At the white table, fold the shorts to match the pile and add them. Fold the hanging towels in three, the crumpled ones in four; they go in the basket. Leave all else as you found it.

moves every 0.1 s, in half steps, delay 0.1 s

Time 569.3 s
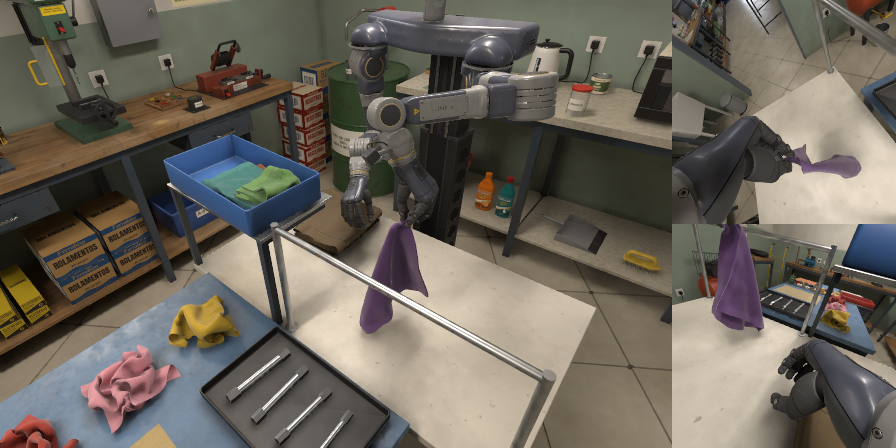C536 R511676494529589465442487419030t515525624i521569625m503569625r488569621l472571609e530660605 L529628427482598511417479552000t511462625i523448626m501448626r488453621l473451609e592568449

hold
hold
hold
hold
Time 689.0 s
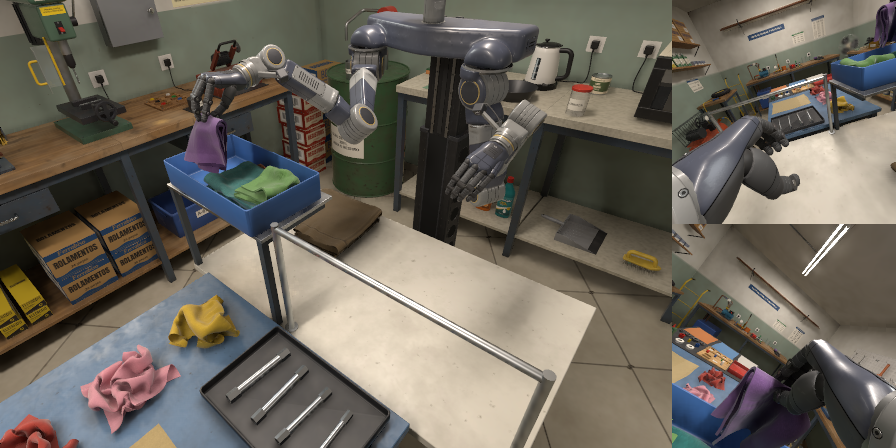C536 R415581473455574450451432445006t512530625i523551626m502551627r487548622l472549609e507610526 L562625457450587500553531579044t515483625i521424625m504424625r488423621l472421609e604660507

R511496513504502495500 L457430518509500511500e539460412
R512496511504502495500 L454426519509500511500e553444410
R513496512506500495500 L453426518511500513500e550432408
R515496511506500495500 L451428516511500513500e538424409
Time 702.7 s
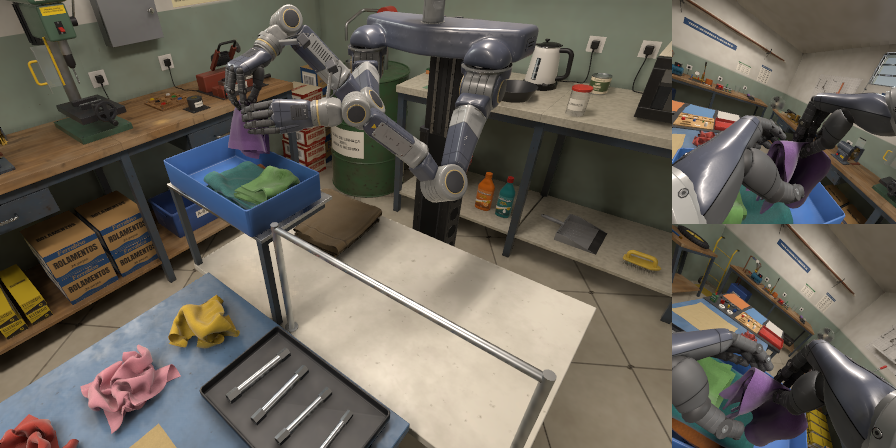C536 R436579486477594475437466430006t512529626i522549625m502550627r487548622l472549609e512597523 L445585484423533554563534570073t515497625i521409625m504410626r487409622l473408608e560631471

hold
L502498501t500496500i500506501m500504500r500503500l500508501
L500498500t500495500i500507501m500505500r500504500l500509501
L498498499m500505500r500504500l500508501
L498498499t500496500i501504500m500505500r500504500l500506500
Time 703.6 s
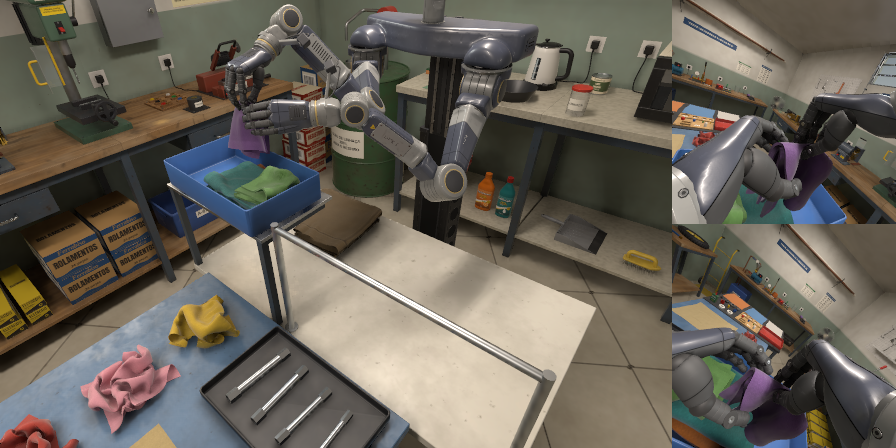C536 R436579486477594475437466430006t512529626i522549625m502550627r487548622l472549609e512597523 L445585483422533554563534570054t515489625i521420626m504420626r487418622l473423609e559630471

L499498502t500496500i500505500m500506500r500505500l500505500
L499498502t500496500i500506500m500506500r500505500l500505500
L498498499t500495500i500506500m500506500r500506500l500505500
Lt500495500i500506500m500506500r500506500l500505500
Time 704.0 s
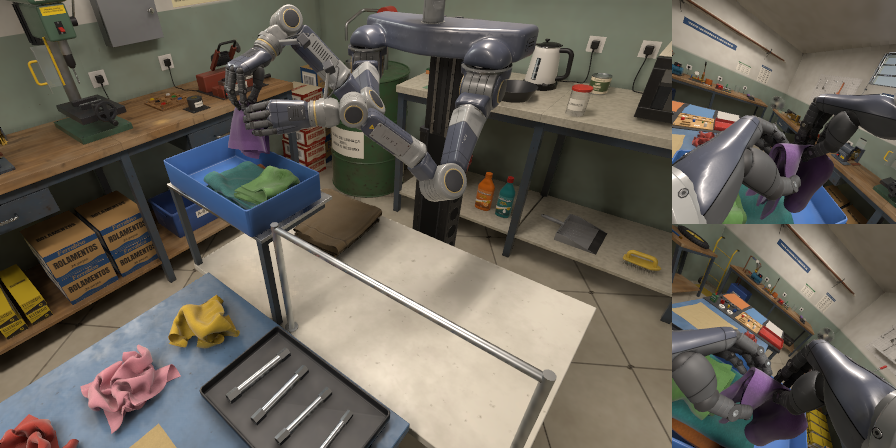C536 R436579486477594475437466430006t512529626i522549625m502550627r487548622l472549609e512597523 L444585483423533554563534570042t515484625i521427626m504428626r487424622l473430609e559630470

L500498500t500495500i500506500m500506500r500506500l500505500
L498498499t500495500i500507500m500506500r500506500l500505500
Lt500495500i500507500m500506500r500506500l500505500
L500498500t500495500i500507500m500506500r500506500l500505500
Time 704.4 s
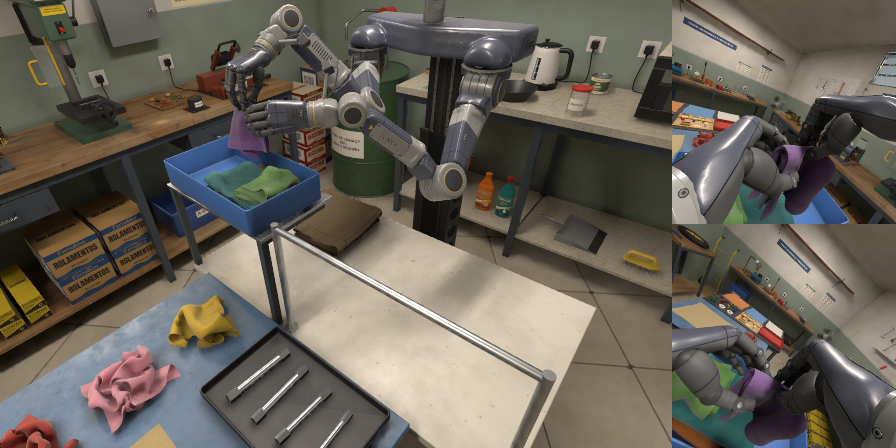C536 R436579486477594475437466430006t512529626i522549625m502550627r487548622l472549609e512597523 L443585482423533554563534570028t516478625i521435626m504436626r487432622l473436609e559629470

Lt499494500i500507500m500506500r500506500l500505500
Lt499494499i500508499m500506499r500506499l500505500
Lt500494500i500509499m500506500r500506499l500505500
Lt500494500i500509499m500506500r500506500l500505500
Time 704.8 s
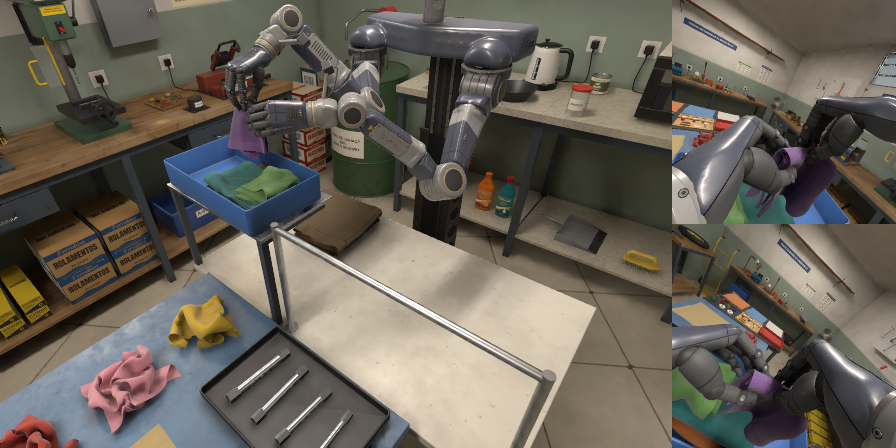C536 R436579486477594475437466430006t512529626i522549625m502550627r487548622l472549609e512597523 L443584482422533554563534570016t515472624i522440627m504443626r487440622l472442609e559629470

Lt500494500i499504499m500506500l500505500
L501500506t501492499m500507499r500505500l500505500
R502498501 Lt501496499m500508498r500506500l500505500
Lt502487497i499513497m501505497r500508500
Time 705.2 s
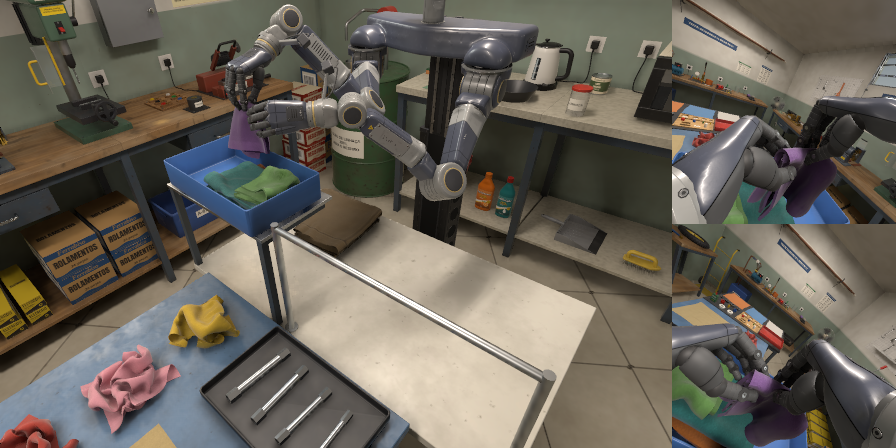C536 R436579486477594475437466430006t512529626i522549625m502550627r487548622l472549609e512597523 L443584482422533554563534570012t514471625i521440627m503446627r487446622l472449609e559629470

Lt503477493i499518495m501507496
Lt504469488i499522492m501509494
Lm501511495
hold
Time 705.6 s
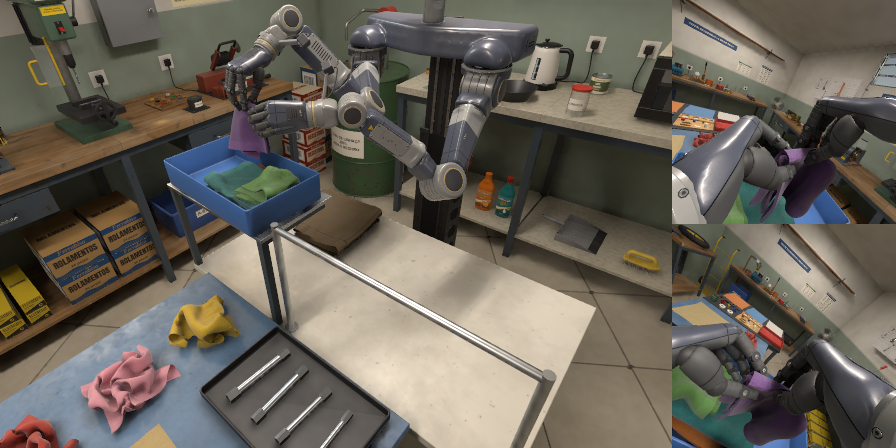C536 R436579486477594475437466430006t512528626i522548625m502550627r487549622l472549609e512598523 L443585481422533554563534570008t514468625i524444627m503446627r487451623l472451609e559629470

hold
Lt503471489
Li494519492
Lm501512494
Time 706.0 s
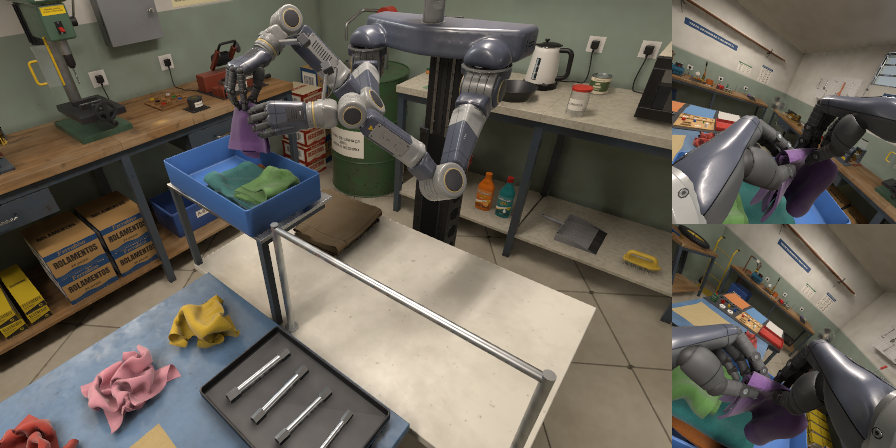C536 R436579487477594475437466430006t512528626i522548625m502550627r487549622l472549609e512597523 L443585481422533554563534570007t515467625i525444627m504446627r487451623l472451609e559629470

Li498521492
hold
hold
Lm500512494
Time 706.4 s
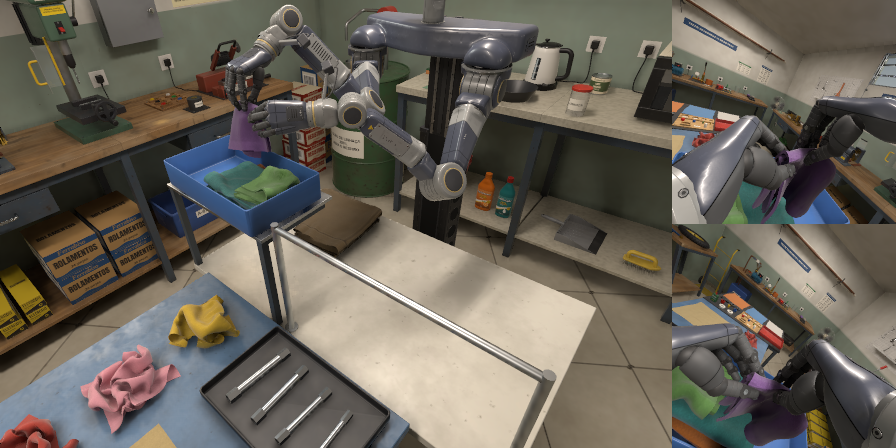C536 R436579486477594475437466430006t512528626i522548625m502550627r487548622l472549609e512598523 L443584482422533554563534570006t514467625i516445626m505447627r487451623l472451609e559629470

hold
hold
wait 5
R500492503496500495500 L500492503496502495500
R500488503491500489500 L500482503491502491500
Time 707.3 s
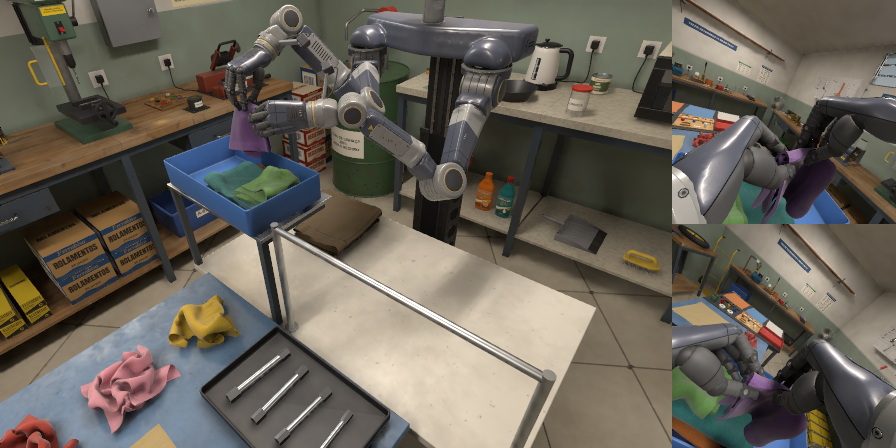C536 R436579486477594475437466430006t512528626i522548625m502550627r487548622l472549609e512598523 L443584482423533554563534570006t514467625i516445626m505447627r487451623l472451609e559629470

R498484503485500484500 L502474504486500485500e487448473
R498482503481500479500 L502468504481500479500t504470488
R499484504478500476500 L500464503479500475500
R499486504476500475500e496472499 L500464503477500474500
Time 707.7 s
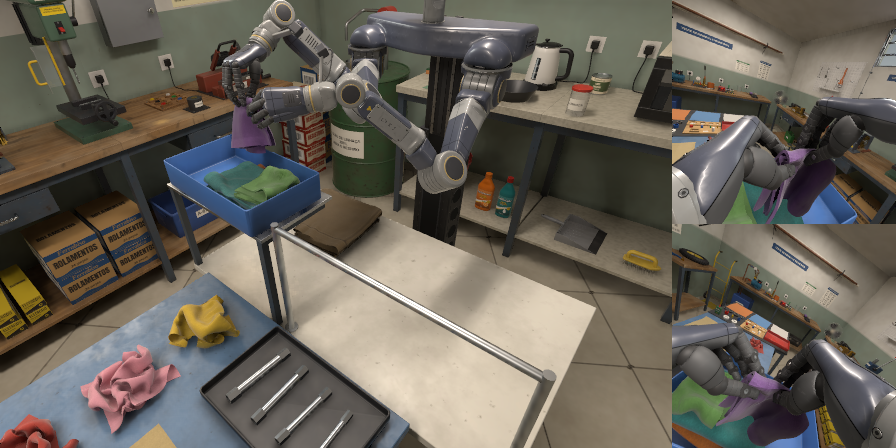C536 R436576486490593463433467434006t512528626i522548625m502550627r487549622l472549609e511593522 L444579481428549549568533566006t514467625i516445626m505447627r487451623l472451609e556619465

R500488503477500474500e500468497 L501466506476500475500
R500492503477500474500e497476498 L501468506476500475500
R503496500477500474500 L502470504477500474500
R503494500477500474500 L501468506477500474500
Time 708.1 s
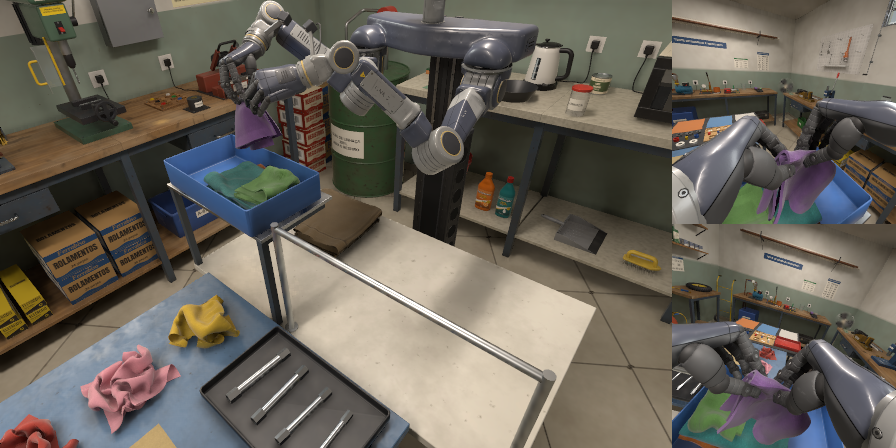C536 R436574486507585448427469440006t512529625i522548625m502550627r487549622l472549609e510587522 L444574480439569539574531560006t514467625i516446626m505447627r487451623l472451609e551603462

R504498501479500475500 L501474506479502475500
R506500499482502477500 L501476506479502478500
R506502499486502482500 L501482506483500483500
R507502497488500486500 L502486504488500489500
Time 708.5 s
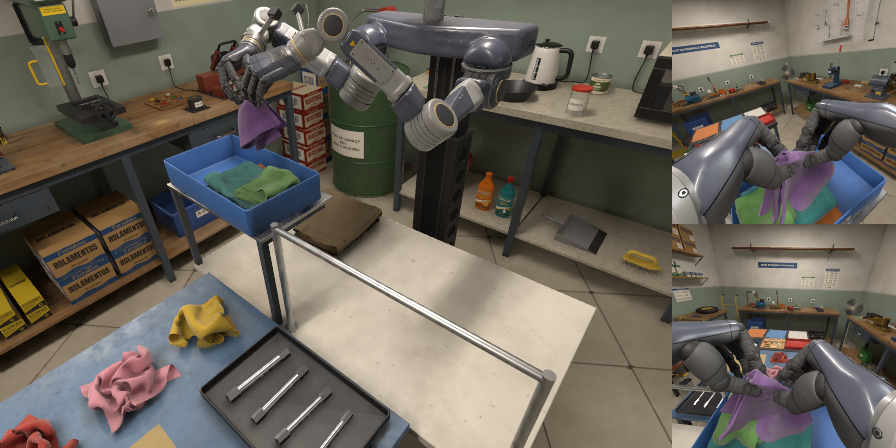C536 R437573485520574436421473445006t511529625i522548625m502551627r487549622l472549609e510583522 L444570480453584527579526556006t515468625i516446626m505447627r487451623l472451609e546587463

L502490504495500494500
hold
hold
hold
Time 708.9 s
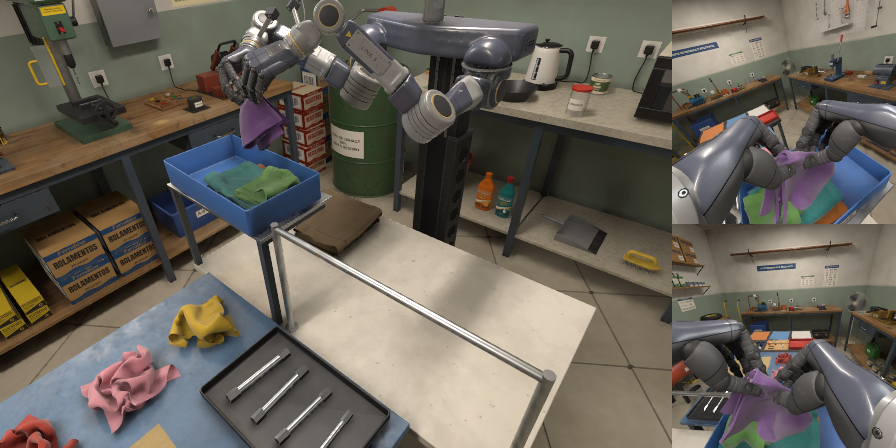C536 R437572485524570432420475446006t511529625i522548625m502551627r487549622l472549609e510583522 L444569480457587524580524555006t515468625i516446626m505447627r487451623l472451609e545583464

hold
hold
hold
hold
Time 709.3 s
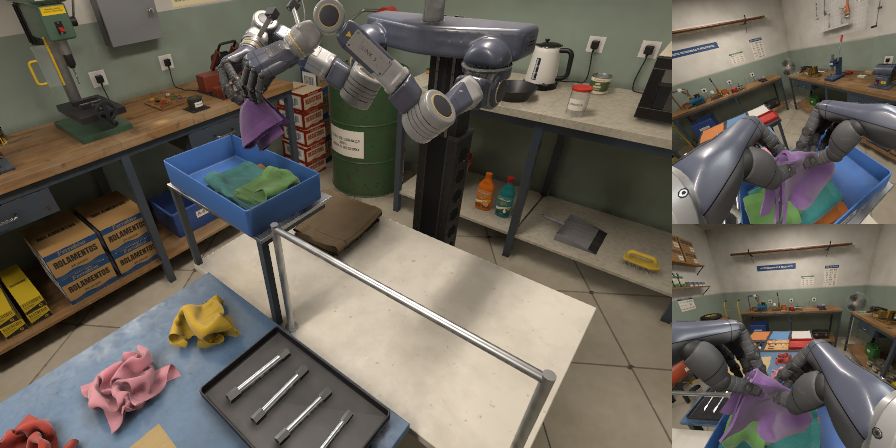C536 R437572485524570432420475446006t511529625i522548625m502551627r487549622l472549609e510583522 L444569480457587524580524555006t515468625i516446626m505447627r487451623l472451609e545583464

hold
Ri497485493
Rt505523493i498496498m502499497r500505500l497508502
Rt504498499i500520503m501522501r498525502l498522503
Rt504478500i501538502m500530500r501537500l501532501
Rt504472499i499535499m501531498r501527499l502531498
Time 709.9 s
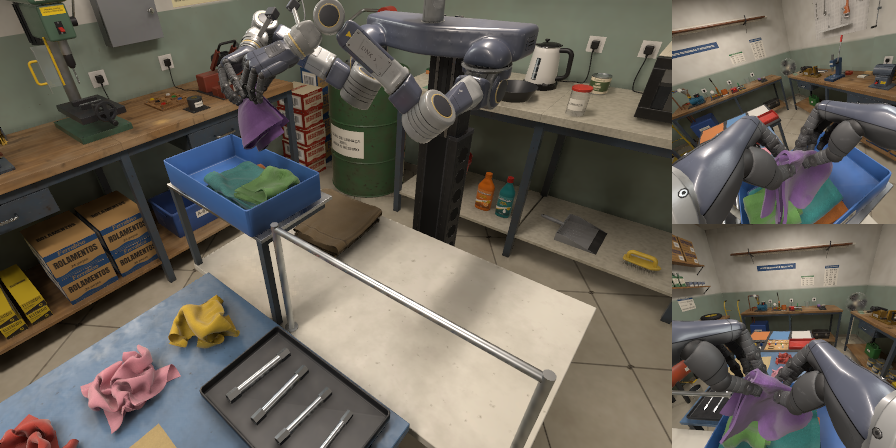C536 R437573485524570433420475445011t511530625i521554626m503558627r486558624l469558612e510583522 L444569480457587524580525555006t515468625i516446626m505447627r487451623l472451609e545583464

Rt502475498i499521497m501518497r502513498
Rt500491499i499508498m501510498r501508498l501510497
Rt499499500i500502499m500503499
Rl501503499
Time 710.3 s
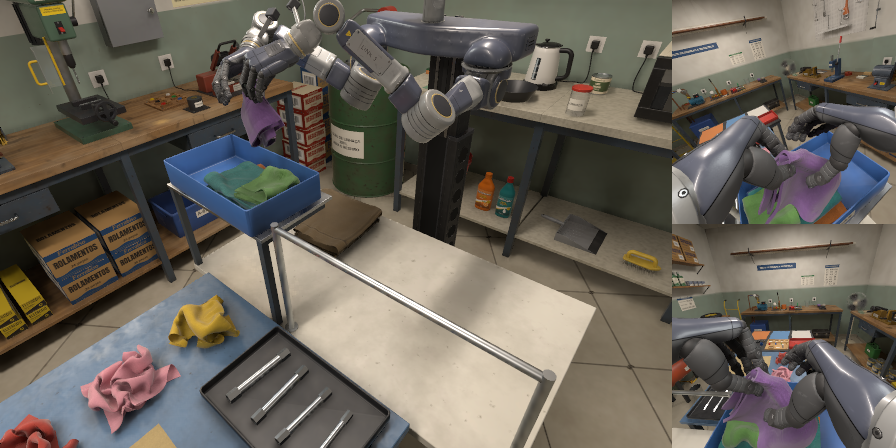C536 R437573485524570433420475445071t516502624i521589626m504588625r487586622l471589609e510583522 L444569480457587524580525555006t515468625i516446626m505447627r487451623l472451609e545583465

Rr500501500
hold
hold
hold
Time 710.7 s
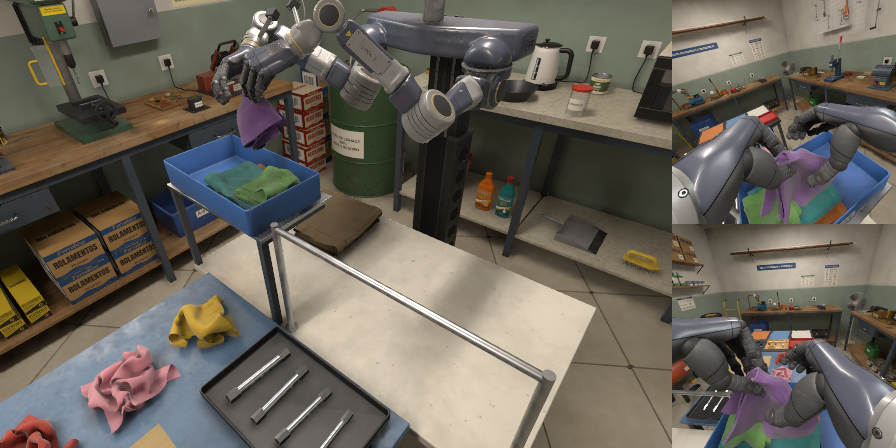C536 R437573485524570433420475446070t515504624i521589625m504589625r488590622l472591608e510583522 L444569480457587524580525555006t515468625i516446626m505447627r487451623l472451609e545583465

hold
hold
hold
hold
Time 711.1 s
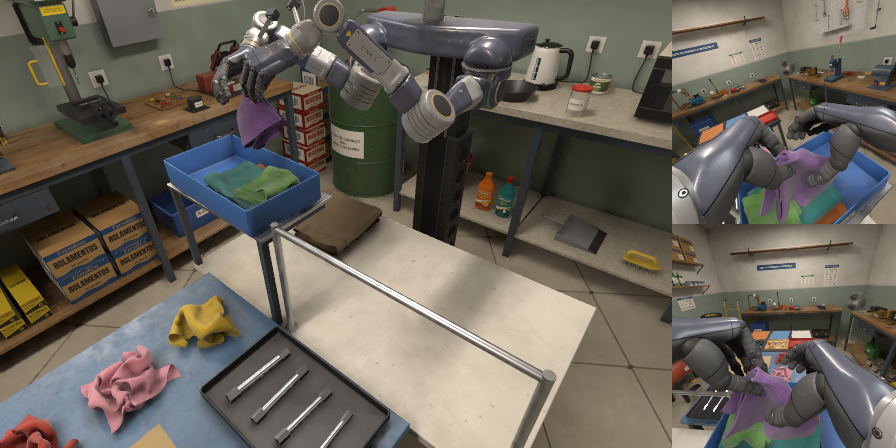C536 R437573485524570433420475446070t515504624i521589625m504589625r488590622l472592608e510583522 L444569480457587524580525555006t515468625i516446626m505447627r487451623l472451609e545583465

hold
hold
R500500503
R499500504
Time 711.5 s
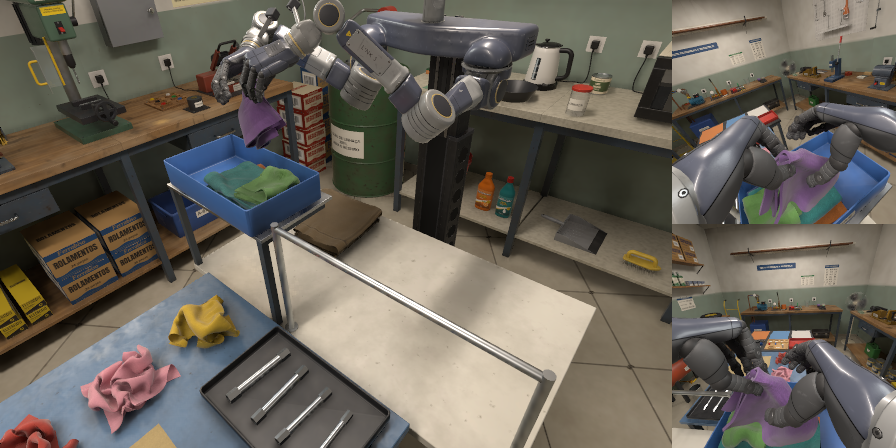C536 R437573485524570433420475446070t515504624i521589625m504589625r488590622l472592608e510583522 L444569480457587524580525555006t515468625i516446626m505447627r487451623l472451609e545583465

R498502506
R498504506
R498506506
R497504508
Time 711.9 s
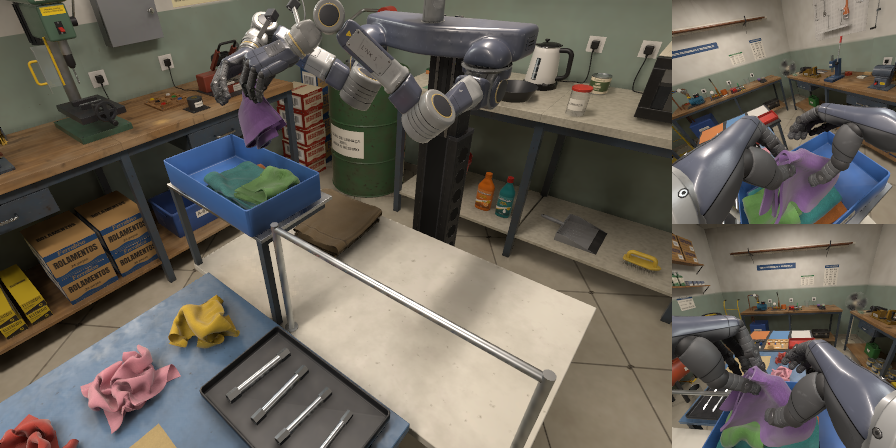C536 R437574485524570433420475446070t515504624i521589625m504589625r488590622l472592608e510583522 L444569480457587524580525555006t515468625i516446626m505447627r487451623l472451609e545583465

R497504508
R498504506
R499504504
R499502504
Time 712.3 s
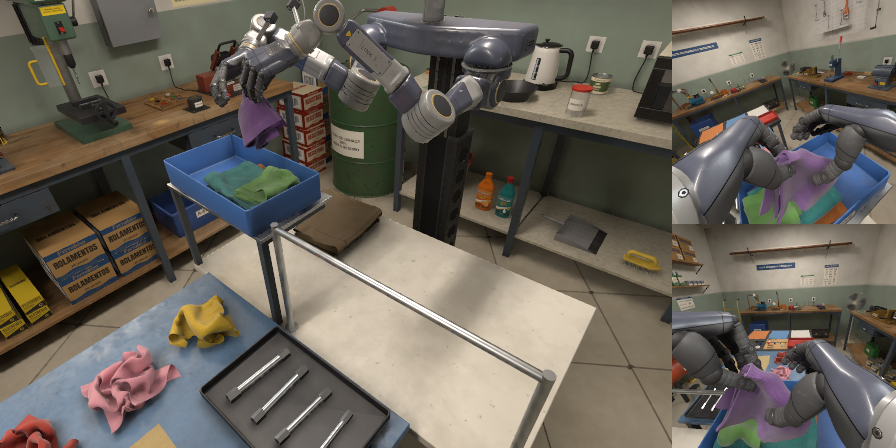C536 R436575486524570433420475446070t515504624i521589625m504589625r488590622l472592608e509584522 L444569480457587524580525555006t515468625i516446626m505447627r487451623l472451609e545583465

hold
hold
hold
hold
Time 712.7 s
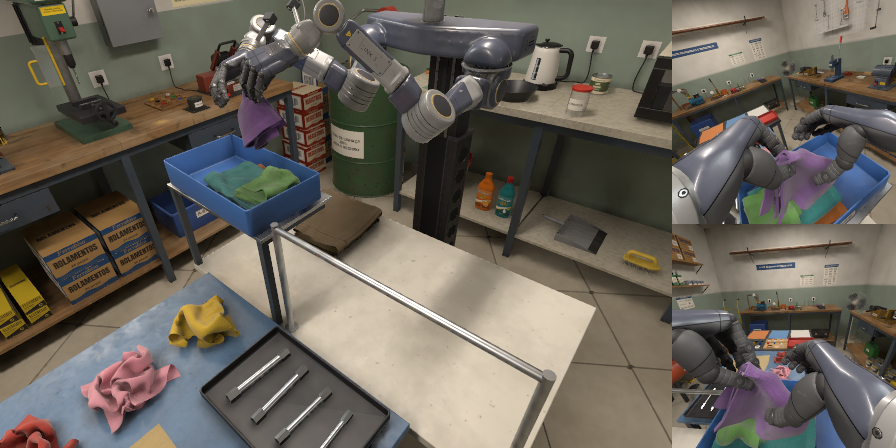C536 R435575487524570433420475446070t515504624i521589625m504589625r488590622l472592608e508584523 L444569480457587524580525555006t515468625i516446626m505447627r487451623l472451609e545583465

hold
R504500501
hold
R503498502
hold
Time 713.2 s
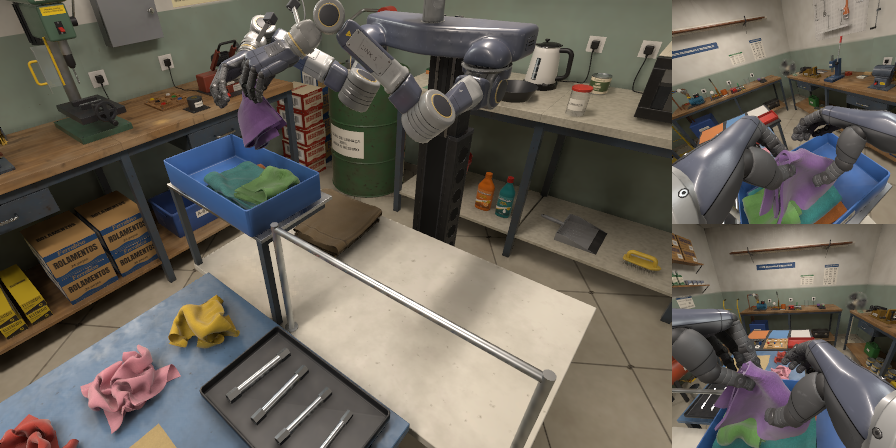C536 R436575486524570433420475446070t515504624i521589625m504589625r488590622l472592608e509584522 L444569480457587524580525555006t515468625i516446626m505447627r487451623l472451609e545583465

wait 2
R504498505t500497500i500503500m500503500r500503500l500503499
R505500511t500489500i500509500m500511500r500510500l500508496
R507500515i500509500r500510500l500508496e503498500
R507502517i500507500m500507500e503498500
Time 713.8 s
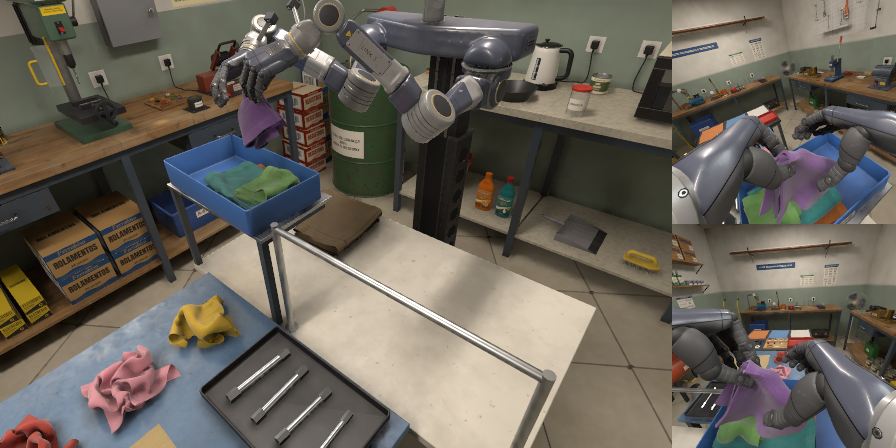C536 R436575488524570433420475446084t514496625i521595625m504596625r487597622l473595607e509584522 L444569480457587524580525555006t515468625i516446626m505447627r487451623l472451609e545583465

R504504518e500500500
R503506517
R500508517
R498510516
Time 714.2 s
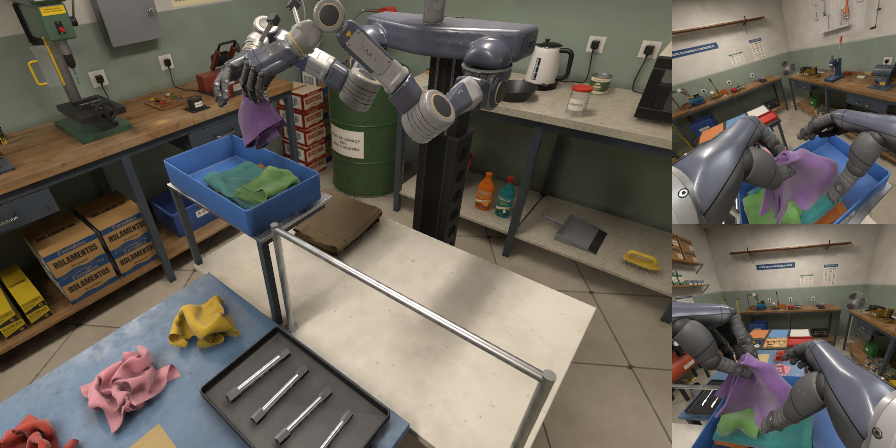C536 R437577491524570433420475446092t514493624i521600625m504600625r487600622l473597606e509584522 L444569480457587524580525555006t515468625i516446626m505447627r487451623l472451609e545583465

R497512515 L502498504
R496512512
R497510510
R498508506
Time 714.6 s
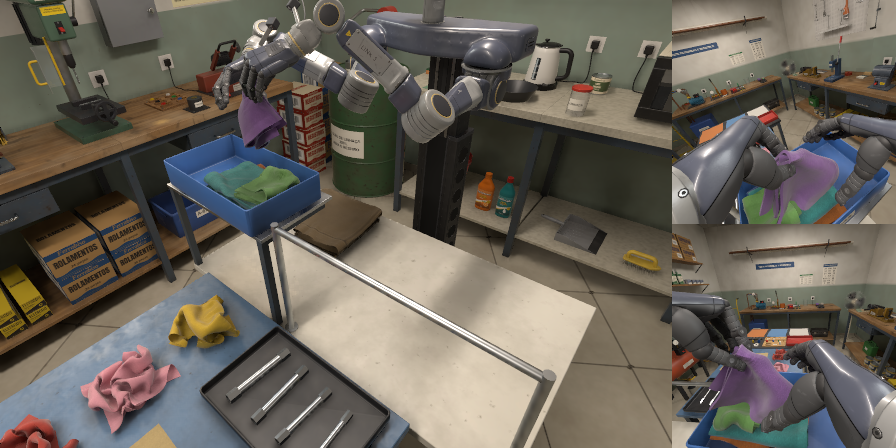C536 R435579494524570433420475446092t514493624i521600625m504600625r487601622l473597606e508585523 L444569480457587524580525555006t515468625i516446626m505447627r487451623l472451609e544583465

R499504504
hold
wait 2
R503498500t501505500i500494500m500495500r500495500l499495502
hold
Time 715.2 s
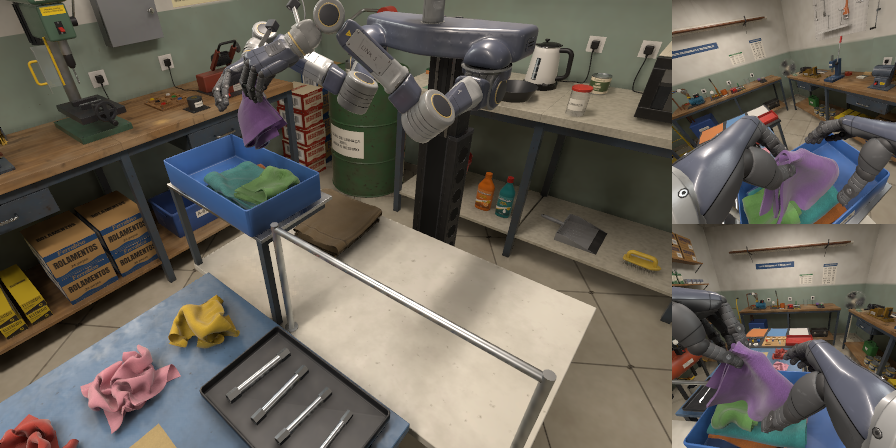C536 R435580494524570433420475446092t514493624i521600625m504600625r487601622l473597606e508586523 L444569480457587524580525555006t515468625i516446626m505447627r487451623l472451609e544583465

R501498498t500504500i500495500m500495500r500495500l499494502
Rt500504500i500495500m500495500r500495500l500495501
R500498500t500505500i500495500m500495500r500495500l500498500
Ri500495500m500495500r500495500
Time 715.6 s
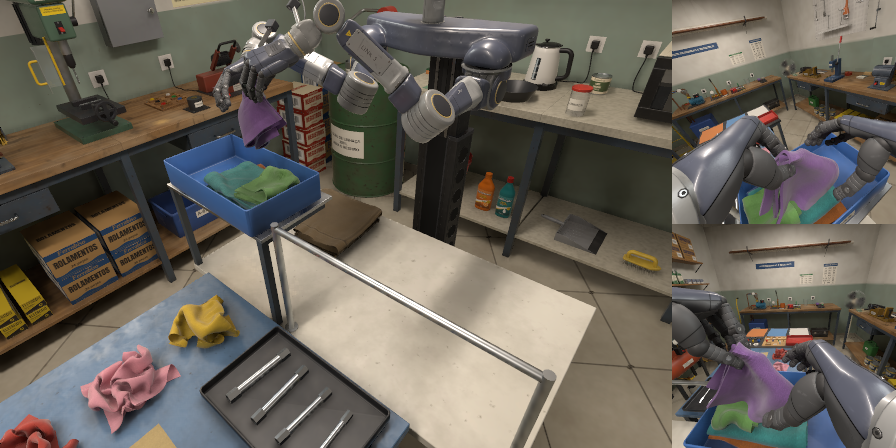C536 R435580493524570433420475445080t515499625i521593625m504594625r488594622l473585610e508586523 L444569480457587524580525555006t515468625i516446626m505447627r487451623l472451609e544583465

R503498500t500504500i500495500m500495500r500495500l499503498
R503498500t500504500i500495500m500495500r500495500l499503498
Rt500504500i500495500m500495500r500495500l499503498
R500500500t500504500i500495500m500495500r500495500l499508498
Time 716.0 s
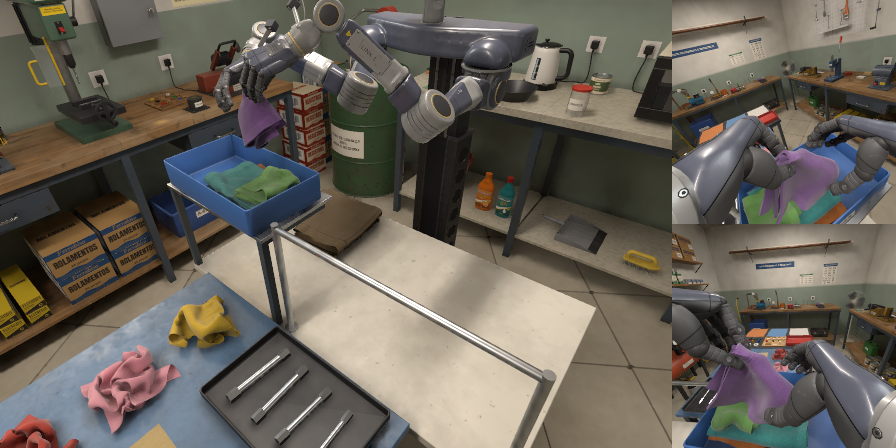C536 R435580493524570433420475446067t515504625i521586625m504587625r488587622l474583611e508586523 L444569480457587524580525555006t515468625i516446626m505447627r487451623l472451609e544583465

R501500498t500504500i500495500m500495500r500495500
Rt500504500i500495500m500495500r500495500
R503500500t500504500i500495500m500495500r500495500
Rt500504500i500495500m500495500r500495500
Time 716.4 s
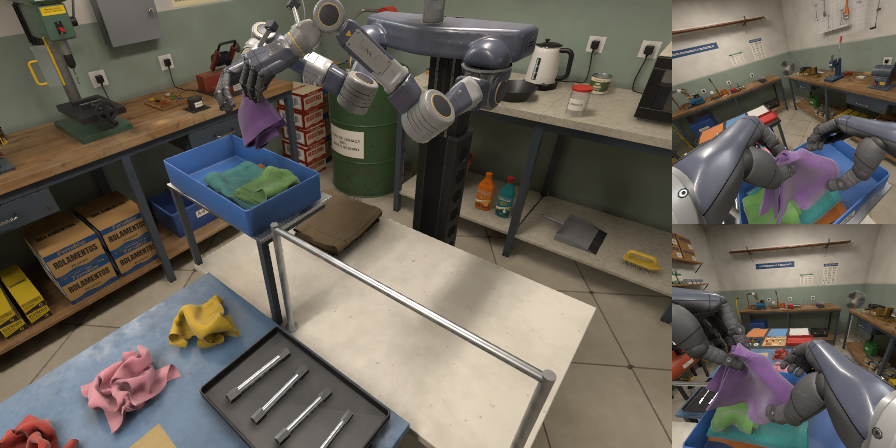C536 R435580492524570433420475446056t515509625i521580625m504581625r488581622l473590609e508586523 L444569480457587524580525555006t515468625i516446626m505447627r487451623l472451609e544583465

R502502501t500505500i500495500m500495500r500495500
R500502500t500504500i500495500m500495500r500495500
Rt500504500i500495500m500495500r500495500
R502500501t500504500i500495500m500495500r500495500
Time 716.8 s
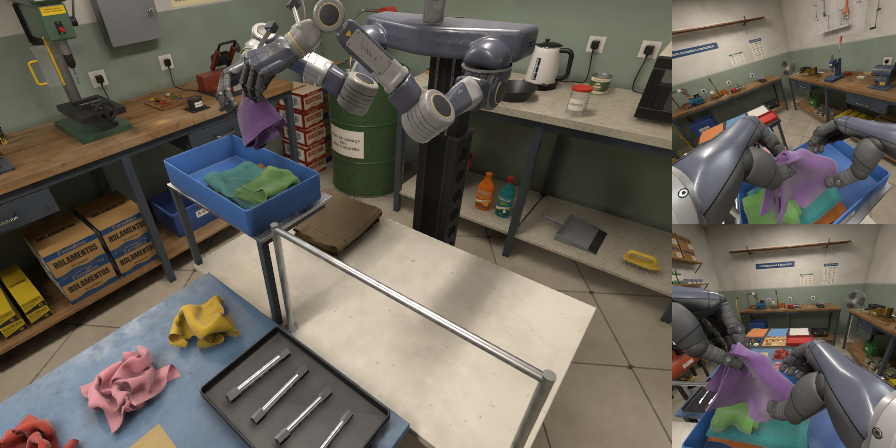C536 R434581492524570433420475446045t515514625i521573625m504575625r488575622l472590609e508586523 L444569480457587524580525555006t515468625i516446626m505447627r487451623l472451609e544583465

R502502501t500504500i500495500m500495500r500495500
R503502500t500505500i500495500m500495500r500495500
Rt500505500i500495500m500495500r500495500
R503500500t500505500i500495500m500495500r500495500
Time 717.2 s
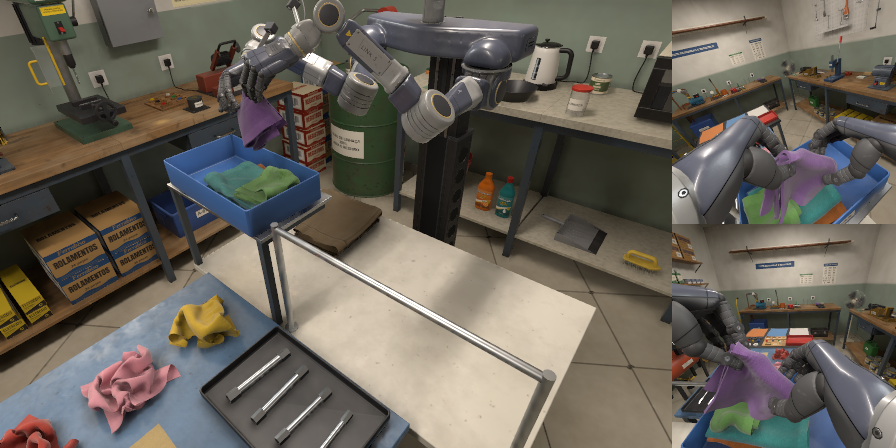C536 R434581492524570433420475446034t515519625i521567625m504568625r488568622l472590609e508587523 L444569480457587524580525555006t515468625i516446626m505447627r487451623l472451609e544583465

R500502500t500505500i500495500m500495500r500495500
Rt500505500i500495500m500495500r500495500
R502500501t500505500i500495500m500495500r500495500
R502500501t500505500i500494500m500495500r500495500
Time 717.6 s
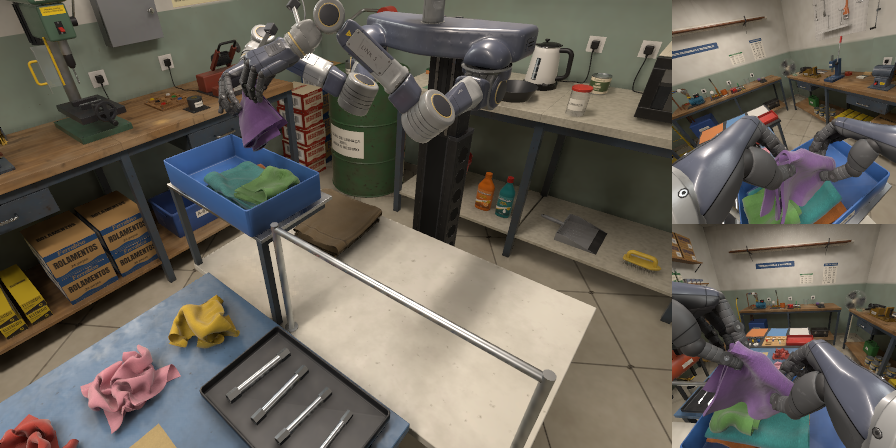C536 R434582491524570433420475446022t515525625i521561626m504562625r488562622l472590609e508587523 L444569480457587524580525555006t515468625i516446626m505447627r487451623l472451609e544583465

R502502501t500505500i500494500m500495500r500495500
Rt500505500i500494500m500495500r500495500
R502500501t500506499i500493499m500495500r500495500
R502500501t500507499i500492498m500494499r500494500
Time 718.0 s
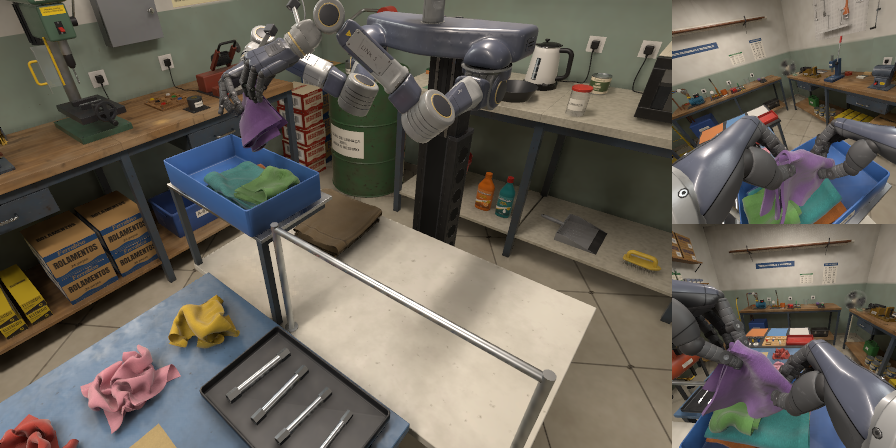C536 R434582491524570433420475446012t515529625i521555626m504556626r488556622l472590609e508587523 L444569480457587524580525555006t515468625i516446626m505447627r487451623l472451609e544583465

R502502501t500503499i500492498m500494500r500494500
R502502501i500497499m500494499r500494499
Rt499505499i499497499m500496499
Rt500516496i499493497m500498498
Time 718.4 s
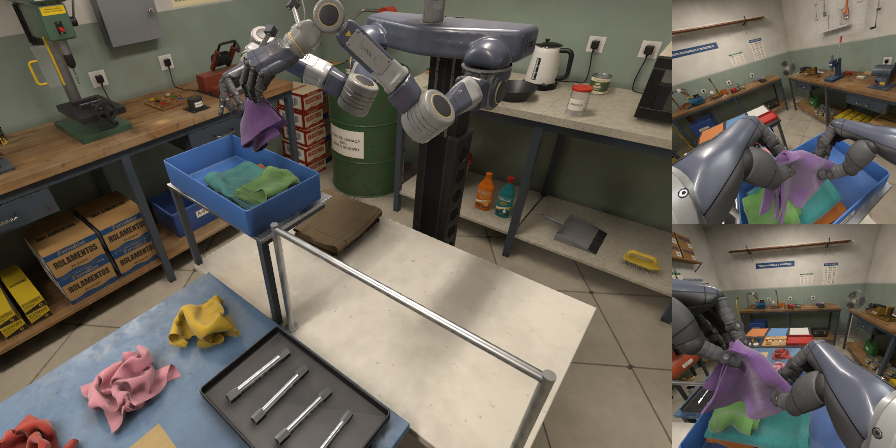C536 R434583491524570433420475446010t516526625i522552626m504551626r488549622l472590609e508588523 L444569480457587524580525555006t515468625i516446626m505447627r487451623l472451609e544583465

Rt501527492i499489495m501496497r500499500l500499500
Rt503533488i498485493m501493496
Rl500499500
Ri496487494l500498501
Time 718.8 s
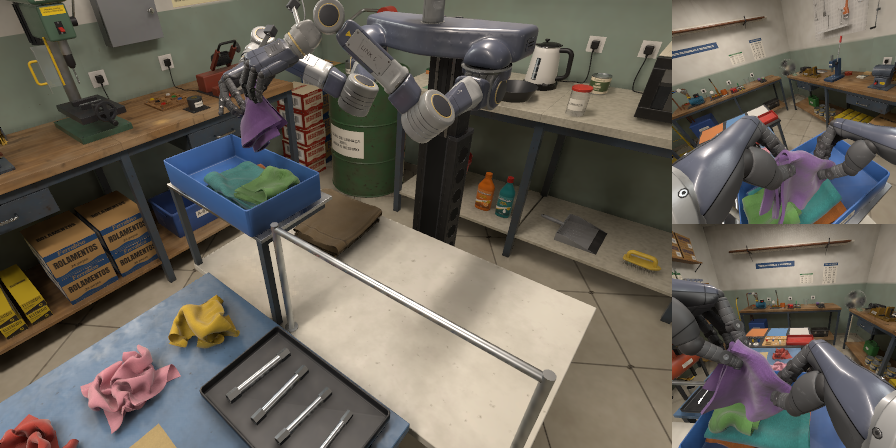C536 R434583491524570433420475446007t516528625i523548625m504551625r487549622l472589609e508588523 L444569480457587524580525555006t515468625i516446626m505447627r487451623l472451609e544583465

Ri494489495
hold
Rt502532488l500501500
Rm500492496
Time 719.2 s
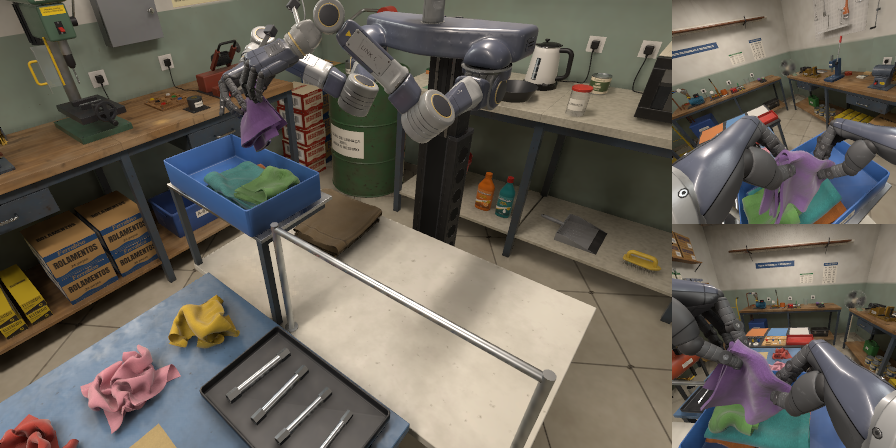C536 R434583491524570433420475446006t516528625i526547625m504551626r487549622l472588610e508588523 L444569480457587524580525555006t515468625i516446626m505447627r487451623l472451609e544583465

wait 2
R497498500502500504500 L501500498500500503500
R493498500504500508500 L498502496503500507500
R490500497506502512500 L495506494503500510500
R487500498508502513500 L493508493505500511500
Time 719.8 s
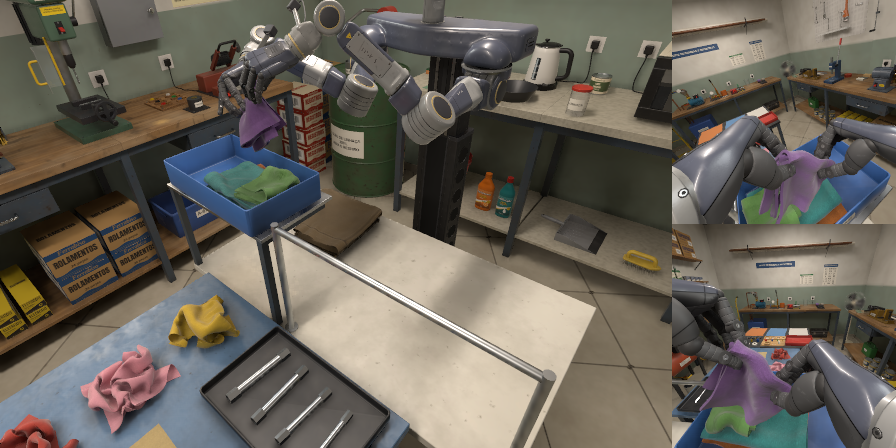C536 R433583491522572434421474445006t516528625i525547625m503551626r487549622l472588610e507588523 L444569480455586525580526555006t515468625i516446626m505447627r487451623l472451609e545584464

R485498497508502516500 L493510490505500514500
R484498495509504519500 L493510490507502515500
R485500497512504518500e497508500 L490512490507502515500m500512494e512532494
R485500497512502518500 L490514490507500515500e511532495
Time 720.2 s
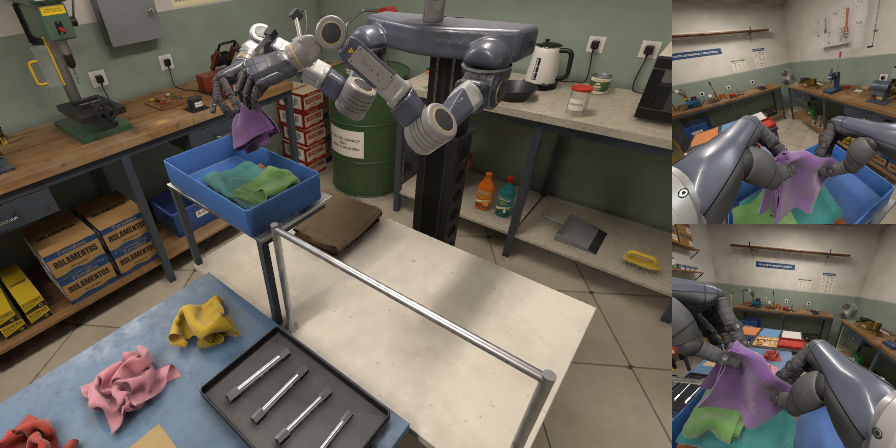C536 R429583490512578439423468445006t516528625i526547625m503551626r487549622l472588610e506591523 L441572478448580528577531555006t515468625i516446626m505447627r487451623l472451609e546591463

R485498494509502519500 L491514491505498516500e508538499
R485500494509502519500 L490514490505500516500e510540500
R485500494509502519500 L490516490505500516500e507534500
R485500494509502519500 L490516490507500515500
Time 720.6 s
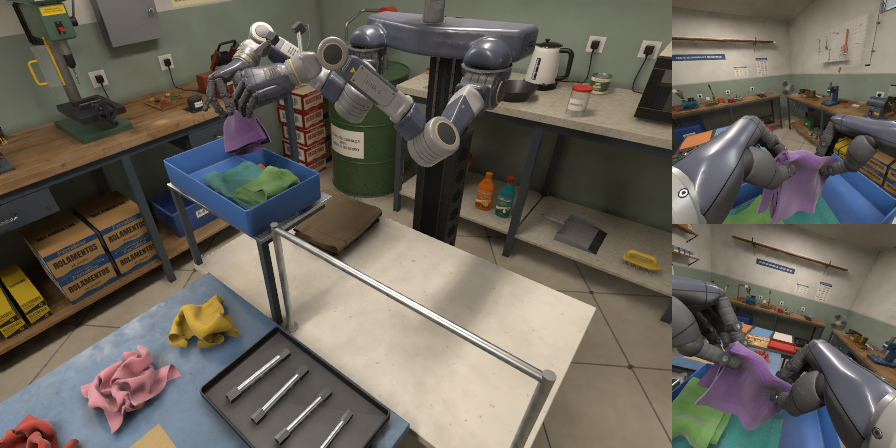C536 R425583488500584445426463443006t516528625i526547625m503551626r487549622l472588610e506592523 L438575475439572532574537557006t515467625i516446626m504447627r487451623l472451609e549598462

R485502494509502519500 L490518490505500514500
R486502492508502520500 L488518489504498515500
R486504492508500520500 L488520489504498518500
R487504491508500520500 L490520490505498516500
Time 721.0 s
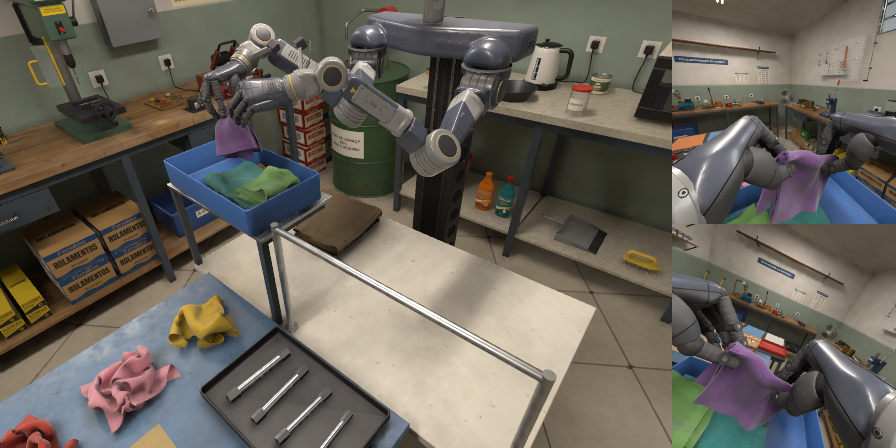C536 R420584487487586451431457442006t516528625i526548625m503551626r487549622l472588610e505596524 L435578473431564535569543558006t515467625i516446626m504447627r487451623l472451609e550606463

R486506492508502520500 L490520490505498516500
R486504492508502520500 L488522489504498515500
R487506491507500517500 L490522490504496515500
R489506492505500516500 L490520493504496515500
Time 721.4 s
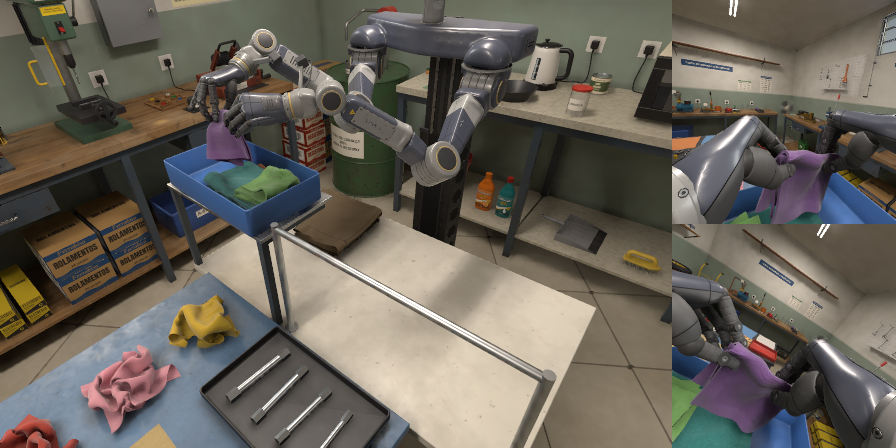C536 R416586484474586457438451439006t516528625i526548625m503551626r487549622l472588610e505601524 L431583470424554536563549561006t515467625i516446626m504447627r487451623l472451609e552614465

R491504496505500514500 L492516494502498511500
R494502498503500510500 L495510496501498508500
R497500500501500506500 L498504499
hold
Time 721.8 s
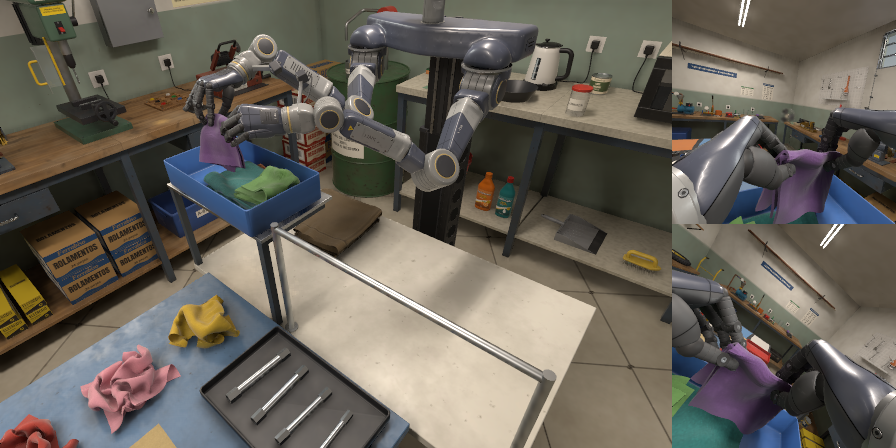C536 R413587483466585461443448437006t516529625i526548625m503551626r487549622l472588610e504604525 L429587468419546536557553563006t515467625i516446626m504447627r487451623l472451609e552619468

hold
hold
hold
hold
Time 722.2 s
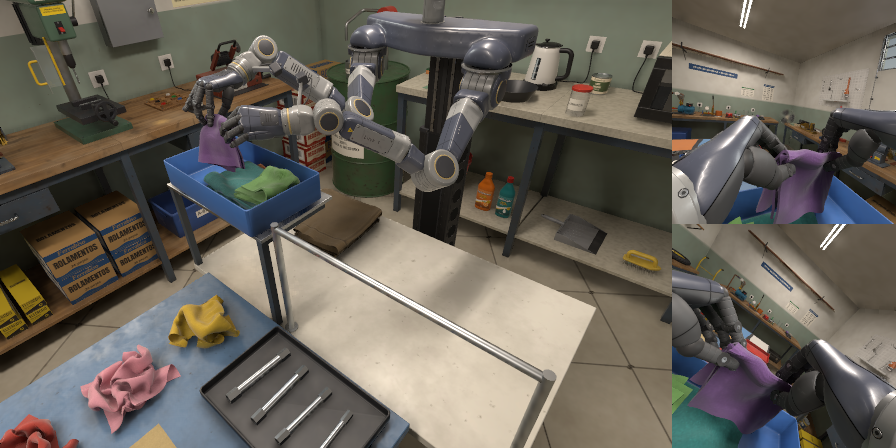C536 R413587483465585461443447437006t517529625i526548625m503551626r487549622l472588610e504604525 L429587468418546536557553563006t515467625i516446626m504447627r487451623l472451609e552620468

hold
hold
hold
hold
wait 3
